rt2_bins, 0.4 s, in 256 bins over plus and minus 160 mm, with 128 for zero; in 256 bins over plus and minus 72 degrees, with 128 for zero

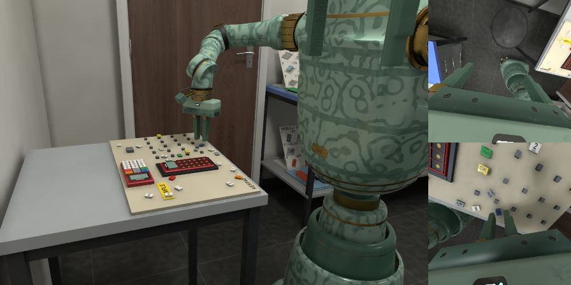R 370 -302 41, 1 0 -100, 61 -79 0, 19. L 431 344 350, 0 0 -100, 0 -100 0, 110. Base. Camera 720 652 372, -36 -87 -33, -93 38 2

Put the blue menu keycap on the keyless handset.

0 126 130 120 128 128 128 211 128 128 128 128 128 128 0 128 128 128
